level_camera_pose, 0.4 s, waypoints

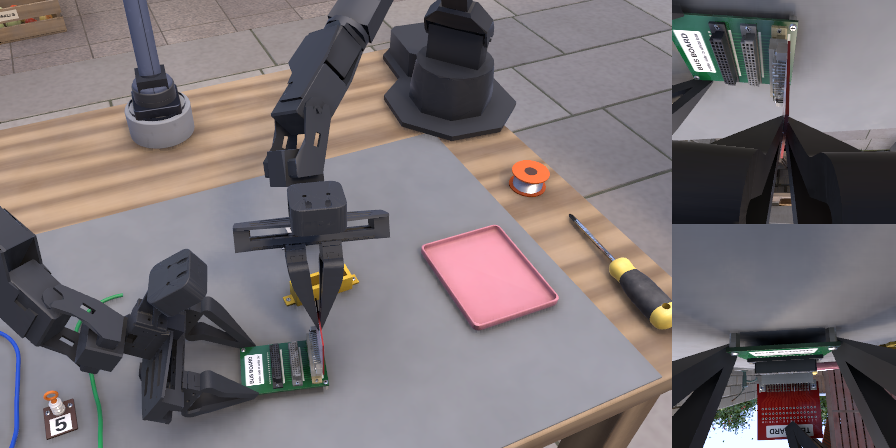R -92 567 387, 81 57 12, -14 0 99, 59. L -16 504 402, 8 81 -58, 99 0 15, 0. Camera 583, 0 68 73, 100 0 0
R477642347581557512486500599059 L496626350508581442599500515000

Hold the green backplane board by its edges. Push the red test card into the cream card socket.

R477642347581557512485500599049 L496626350507582443599502515000
